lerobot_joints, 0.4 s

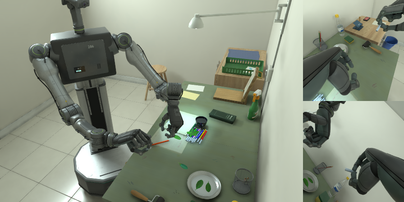R joints 49 -9 56 78 -37 -94, 844 161 1017, 63 57 -53, 10 62 78, 0, tips 20 44 127, 23 63 129, 8 54 75, -12 52 67, -26 50 61. L joints 31 29 98 42 -95 38, 684 300 943, -15 -44 -88, -96 -15 24, 9, tips 21 -37 128, 21 -76 130, 8 -52 88, -12 -48 79, -25 -47 71. Torso joints 767. Camera 1549 -54 1738, -80 27 -53, 35 94 -5
{"right_j1.pos": 49.0, "right_j2.pos": -9.0, "right_j3.pos": 55.6, "right_j4.pos": 78.1, "right_j5.pos": -37.2, "right_j6.pos": -93.8, "right_grip.pos": 0, "right_thumb_x.pos": 20.3, "right_thumb_y.pos": 44.4, "right_thumb_z.pos": 127.2, "right_index_x.pos": 22.6, "right_index_y.pos": 62.8, "right_index_z.pos": 128.8, "right_middle_x.pos": 7.6, "right_middle_y.pos": 53.7, "right_middle_z.pos": 74.7, "right_ring_x.pos": -12.4, "right_ring_y.pos": 51.5, "right_ring_z.pos": 66.5, "right_little_x.pos": -26.1, "right_little_y.pos": 49.7, "right_little_z.pos": 60.6, "left_j1.pos": 31.1, "left_j2.pos": 28.8, "left_j3.pos": 97.9, "left_j4.pos": 42.0, "left_j5.pos": -95.2, "left_j6.pos": 37.8, "left_grip.pos": 8, "left_thumb_x.pos": 20.6, "left_thumb_y.pos": -36.7, "left_thumb_z.pos": 127.6, "left_index_x.pos": 21.0, "left_index_y.pos": -75.6, "left_index_z.pos": 129.7, "left_middle_x.pos": 7.7, "left_middle_y.pos": -52.0, "left_middle_z.pos": 88.4, "left_ring_x.pos": -11.6, "left_ring_y.pos": -47.8, "left_ring_z.pos": 78.6, "left_little_x.pos": -25.0, "left_little_y.pos": -46.7, "left_little_z.pos": 71.0, "t1.pos": 766.9}

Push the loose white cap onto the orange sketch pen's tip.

{"right_j1.pos": 40.1, "right_j2.pos": -5.5, "right_j3.pos": 53.6, "right_j4.pos": 101.9, "right_j5.pos": -41.3, "right_j6.pos": -110.7, "right_grip.pos": 0, "right_thumb_x.pos": 23.7, "right_thumb_y.pos": 65.8, "right_thumb_z.pos": 113.8, "right_index_x.pos": 27.1, "right_index_y.pos": 42.4, "right_index_z.pos": 114.5, "right_middle_x.pos": 7.6, "right_middle_y.pos": 53.9, "right_middle_z.pos": 74.8, "right_ring_x.pos": -12.1, "right_ring_y.pos": 51.1, "right_ring_z.pos": 66.4, "right_little_x.pos": -25.4, "right_little_y.pos": 49.2, "right_little_z.pos": 61.1, "left_j1.pos": 17.3, "left_j2.pos": 22.5, "left_j3.pos": 112.7, "left_j4.pos": 25.6, "left_j5.pos": -94.6, "left_j6.pos": 24.5, "left_grip.pos": 8, "left_thumb_x.pos": 20.7, "left_thumb_y.pos": -36.8, "left_thumb_z.pos": 127.6, "left_index_x.pos": 21.0, "left_index_y.pos": -75.4, "left_index_z.pos": 129.5, "left_middle_x.pos": 7.6, "left_middle_y.pos": -52.2, "left_middle_z.pos": 88.6, "left_ring_x.pos": -11.6, "left_ring_y.pos": -47.8, "left_ring_z.pos": 78.6, "left_little_x.pos": -24.7, "left_little_y.pos": -46.8, "left_little_z.pos": 71.2, "t1.pos": 766.9}
